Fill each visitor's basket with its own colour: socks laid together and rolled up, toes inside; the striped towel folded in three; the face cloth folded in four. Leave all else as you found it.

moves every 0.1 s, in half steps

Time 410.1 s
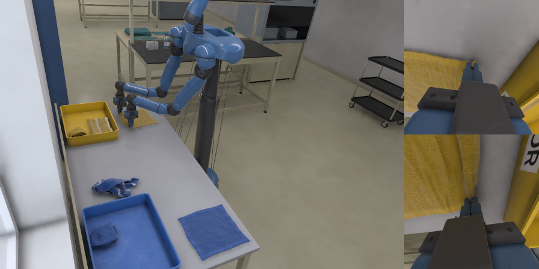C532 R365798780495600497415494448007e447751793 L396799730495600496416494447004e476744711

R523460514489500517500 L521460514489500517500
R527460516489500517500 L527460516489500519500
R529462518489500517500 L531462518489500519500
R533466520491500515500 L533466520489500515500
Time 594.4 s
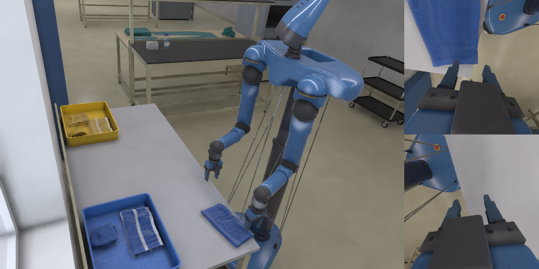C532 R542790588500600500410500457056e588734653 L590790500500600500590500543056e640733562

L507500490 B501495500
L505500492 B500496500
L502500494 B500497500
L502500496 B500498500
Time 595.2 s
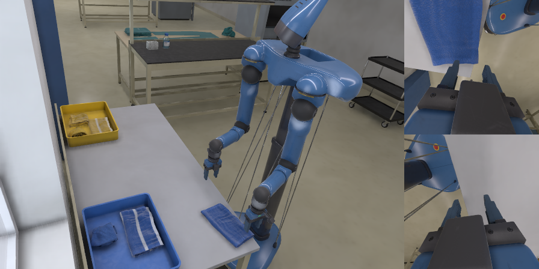C532 R541788590499600500410499457056e587734655 L590790499500600500588500547056e638734563

R479476513495500508500 L483494485500476500500
R473470514495500510500 L479492482500470500500
R471466516495500512500 L479494482500468500500
R469466518495500512495 L479494480500466500500
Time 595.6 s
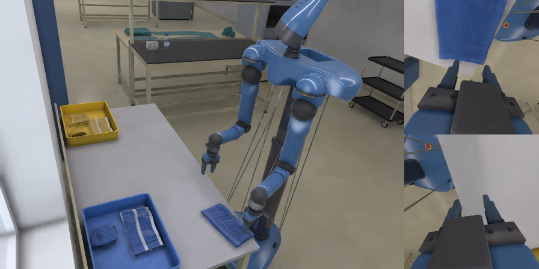C532 R535782593491600496410490457048e589734657 L585788496500600500575500566056e635734559

R467466518495500512500 L481496483500466500500
R465464515495500512500 L481496483500466500500
R465464515495500512500 L483496485500466500500
R465464515495500512496 L485496487500466500497
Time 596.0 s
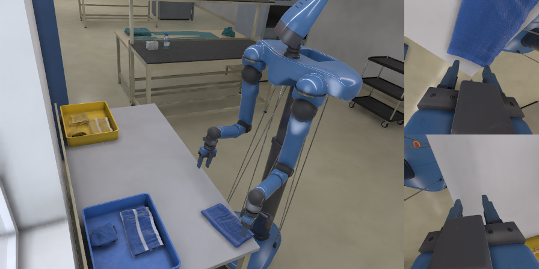C532 R527774597482598491412481458044e591734658 L582788492500600500556500583056e632734555

R463464515495500512500 L487498489500468500500
R461464515495500512500 L489498491498468500500
R461462517495500512500 L490498493498466500497
R461462517495500512496 L494498494500466500500
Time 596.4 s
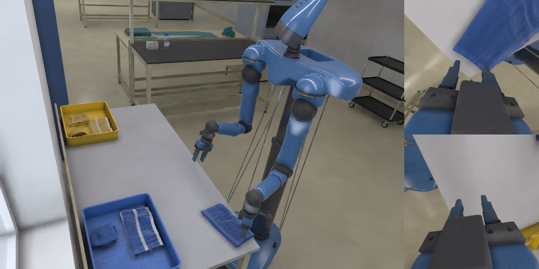C532 R519767600475596488413472458044e592734657 L579787490500600500536500593053e630735552

R459462515495500512500 L496500496502466500500
R457462515493500514500 L498500498502466500500
R455460515493500516500 L498500500500466500500
R453458515493500518497 L500500500502466500500
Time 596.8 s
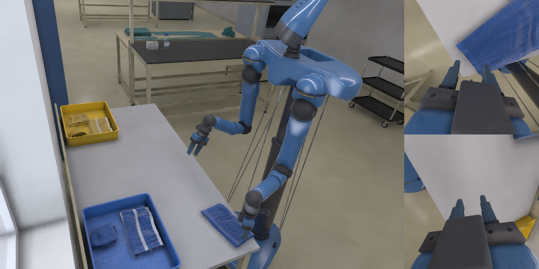C532 R508757604464592483417460460037e591734655 L579787490500600501507499600053e629734551

R453458517491500519500 L500502502502468502500
R451460516491502519500 L500502502502468502500
R449458514493502520500 L502504502504466500500
R447456514493500520497 L502506500504466500500
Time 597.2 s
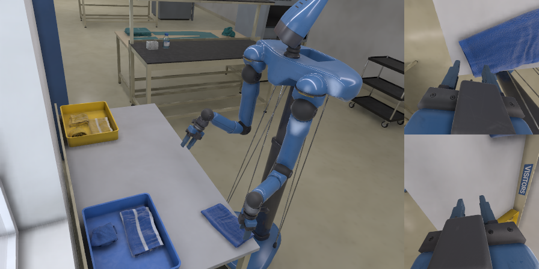C532 R497748607451584477424446464034e590734654 L579788490499600503481497598053e629734551

R445456514491500519500 L500506502502466500500
R443456514491500519500 L502508504502468500500
R443456514493500518500 L502508504502468500500
R441454514493500518497 L504508504502466502500
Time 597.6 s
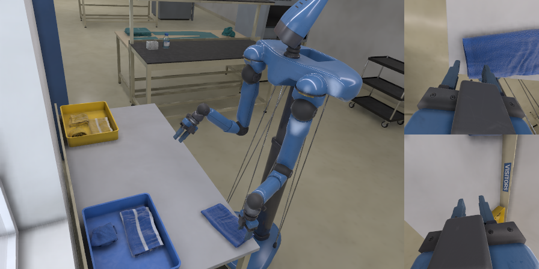C532 R485738610441575471432434467031e585735651 L579790491498600504457495590053e629734551

R439454516491500519500 L504510504504466502500
R441456514491500519500 L504510506504468500500
R451462510493500516500 L504508506502474500500
R467474508495500510500 L504506504500482500500
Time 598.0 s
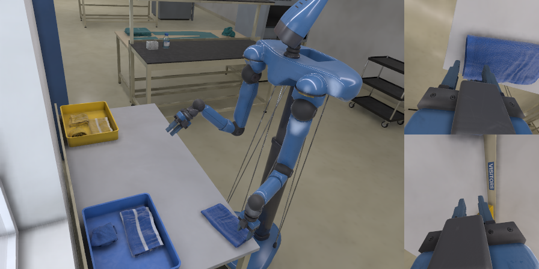C532 R473729613432566467441424472031e579734649 L580792492496600505439493579053e630735553

R484486505 L502502502500490500500
R496494502
hold
hold
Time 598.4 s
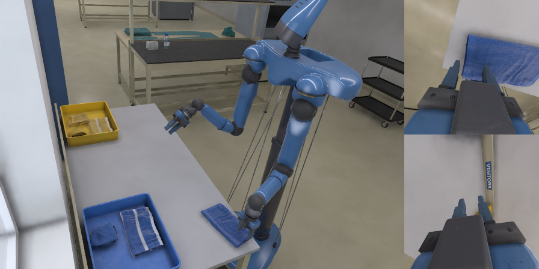C532 R472728613431565467442424472031e577734649 L580792492496600505436493577053e630735553

L500506502
L502514502
L502522504
R500500500500500502500 L502528504
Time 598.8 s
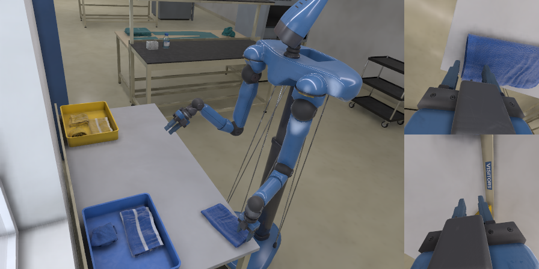C532 R472728613431565467442424472031e577734649 L580795492496600505436493577053e631735553

L502532504498500500500
L502530502
L500524500
L500518500
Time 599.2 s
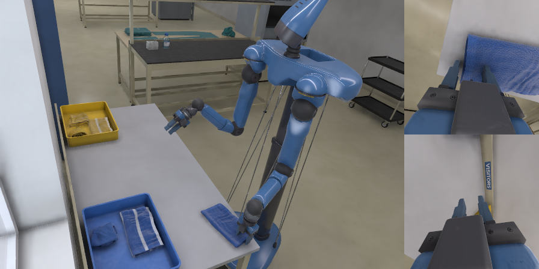C532 R472728613431564467442423472031e577734649 L580802493496600504436494577053e631735554

L500510500500500498500
hold
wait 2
L500504502500500500490
L498502506500500502481
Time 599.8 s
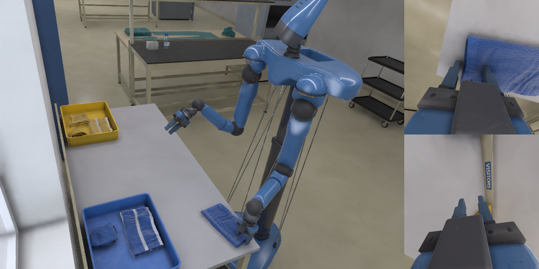C532 R472728613431564467442423472031e577734649 L580802493496600505436494577053e631734553

L495502508502500502500
L493504508502500500472
L493502508504500502500
L496502506504500502490
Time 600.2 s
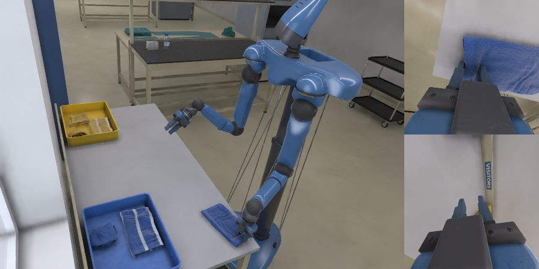C532 R472728613431564467442423472031e577734649 L579802494495600506437492577035e631735554

L498504504504500502490
L498504504506500504500
hold
L500502502
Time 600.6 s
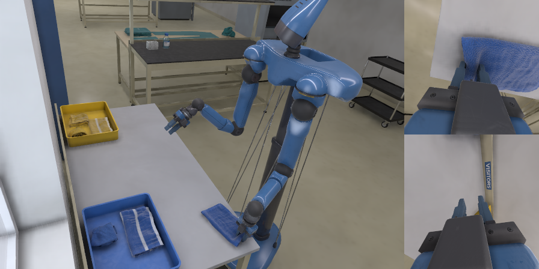C532 R472728613431564467442423472031e577734649 L578802495491599510437487576023e631735553

hold
L500504502500500500490
hold
hold
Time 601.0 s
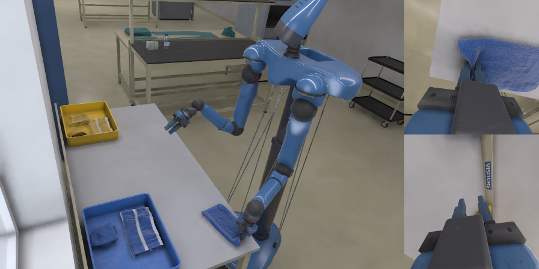C532 R472728613431564467442423472031e577734649 L578802495491599510437487576013e631734553

L502504500500500498500
L502504500500500498493
L502504502500500500493
L502504502500500500494
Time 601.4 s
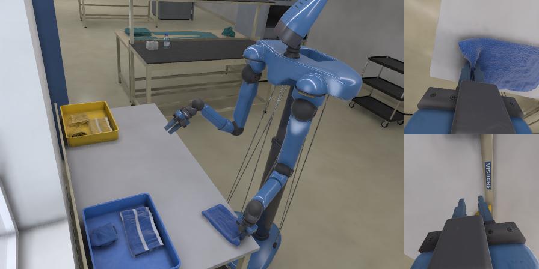C532 R472728613431564467442423472031e577734649 L578802495491599510437487576011e631735553

L502504500500500498494
L502504500500500498494
hold
hold
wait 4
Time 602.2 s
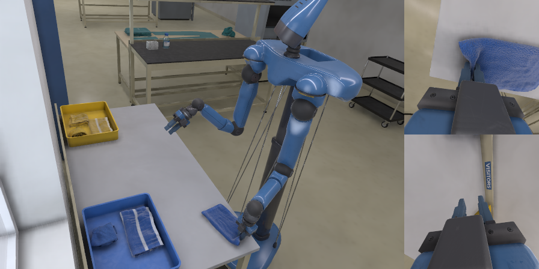C532 R472728613431564467442423472031e577734649 L578802495492599510437487576011e631735553

L500494504498500498500
L497482508494500496500
L491468511492500493500
L489458513491500491500
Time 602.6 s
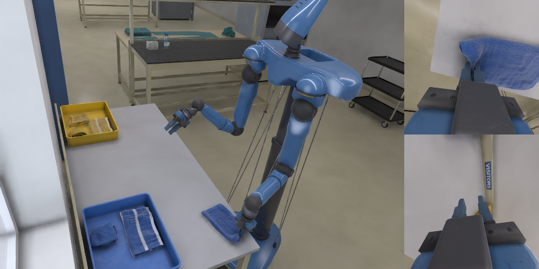C532 R472728613431564467442423472031e577734649 L577798497495600506437492577010e632735555

L487454517491500491500
L485456519490500493500
L482460523491500491500
L480466525489500489500
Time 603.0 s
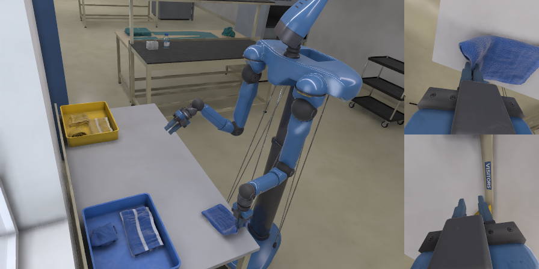C532 R472728613431564467442423472031e577734649 L573788502502600497437504577008e633734555

L476470526487500489500
L474474530487500489500
L473480534487500489500
L473486534487500489500
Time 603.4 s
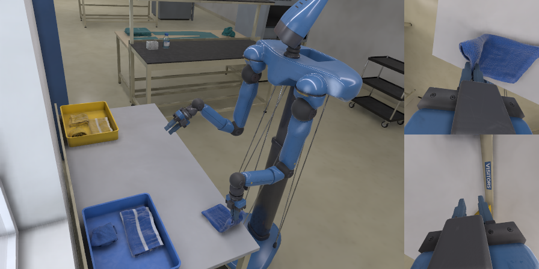C532 R472728613431564467442423472031e577734649 L568783509511598486437517576008e632735554

L471490534485500489500
L471494534485500487500
L478496528489500489500
L484498521492500493500
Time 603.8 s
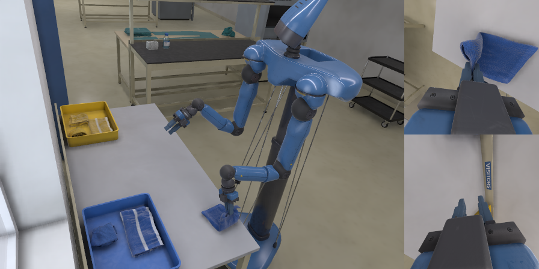C532 R472728613431564467442423472031e577734649 L562782515519595477439530574008e627734552

L491498511
hold
hold
hold
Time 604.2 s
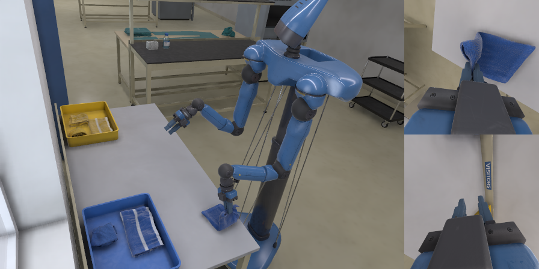C532 R472728613431564467442423472031e577734649 L561781516519595476439531573008e626734552

hold
hold
L493504508494500496500
L485506517489500489500
L476512524483500485500
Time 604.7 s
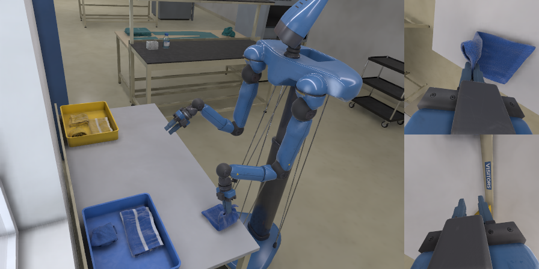C532 R472728613431564467442423472031e577734649 L560782518523593473441536572008e624734552

L472516530479500482500
L472520532477500482500
L474524530477500482500
L476528528477500482500
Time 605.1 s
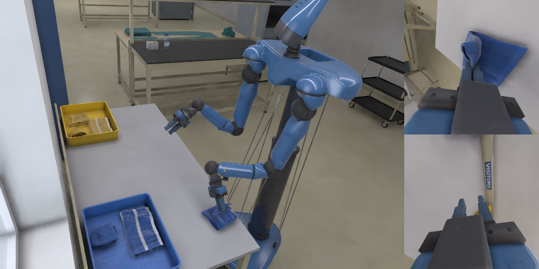C532 R472728613431564467442423472031e577734649 L554786524533585460446553566008e613733553

L478532526477500482500
L478536522477500482500
L480536521479500482500
L487532515485500485500
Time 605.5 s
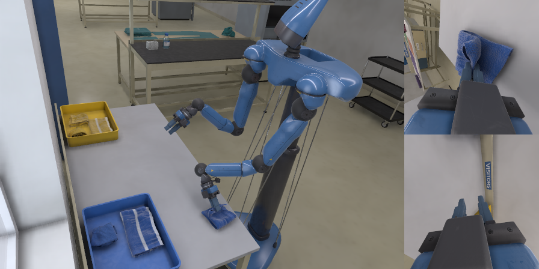C532 R472728613431564467442423472031e577734649 L549794530546569444456572553008e598728556

L493524510489500489500
L498512504494500496500
L500504502
hold
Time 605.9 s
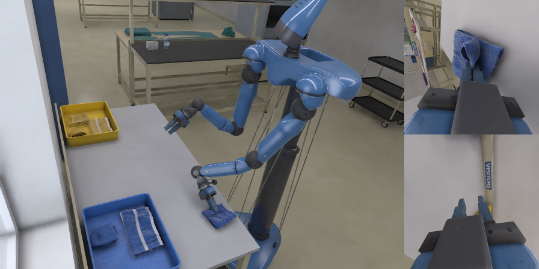C532 R471728613431564467442423472031e577734649 L548798531549564441459577549008e591725558

hold
L498500504504500504500
L496498506510500507512
L496496506513500511500
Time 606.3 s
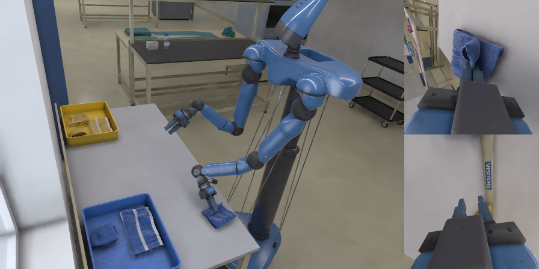C532 R472728613431564467442423472031e577734649 L547798532547568443457574552008e593726557

L496496504517500513519
L496496506519500515500
L493498510519500515504
L493500510517500513500
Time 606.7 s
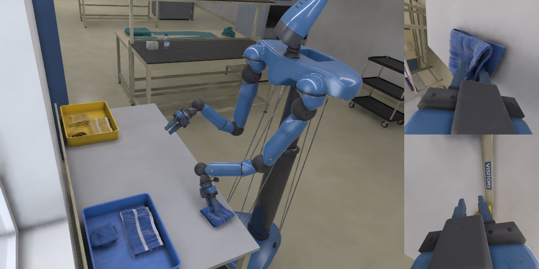C532 R472728613431564467442423472031e577734649 L546797533539580453449561561030e600729555

L493500510511500511500
hold
L498500502
hold
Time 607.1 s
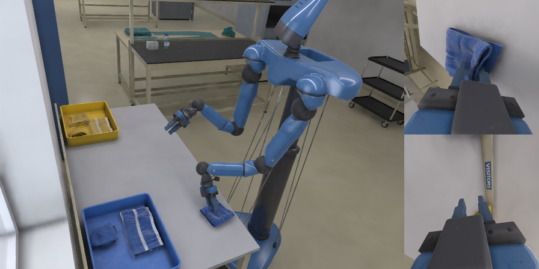C532 R472728613431564467442423472031e577734649 L545797534535584457447555564030e603730555

L500498500502500500500
hold
L500500500500500500500
L500500500
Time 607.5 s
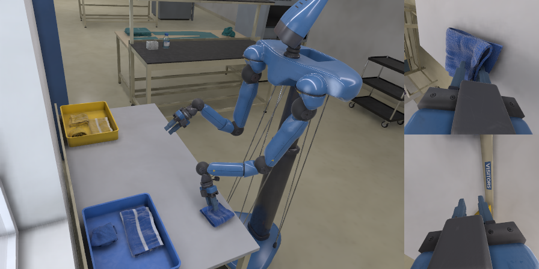C532 R472728613431564467442423472031e577734649 L545797534535584458447554565030e603730555

hold
hold
L498498504506500504500
L493498510511500509500
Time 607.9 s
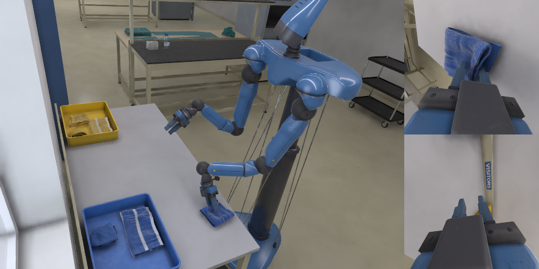C532 R472728613431564467442423472031e577734649 L544797535533586460445551566030e603730555

L487498517515500513500
L482498523521500518500
L476500530523500518500
L469502536523500518500
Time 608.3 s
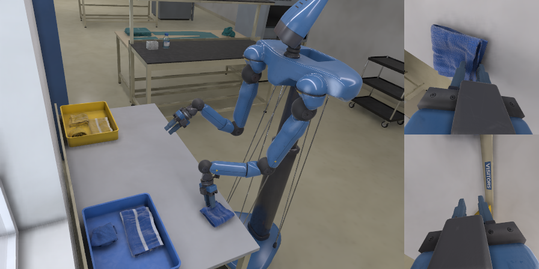C532 R472728613431564467442423472031e577734649 L541797540523593472441536572030e606731554

L469504536523500520500
L476500530523500520503
L487480519519500515500
L493458510515500511506
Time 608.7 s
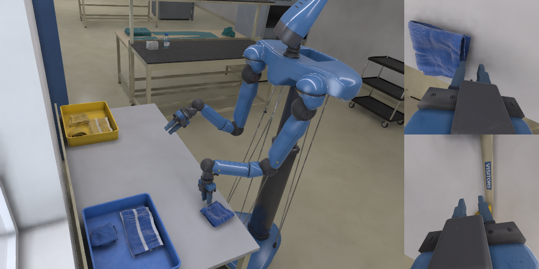C532 R472728613431564467442423472031e577734649 L535794546509599489437514576030e609732553

L498452504513500509500
L500454500509500509509
L509464489508500507500
L522474474506500504513
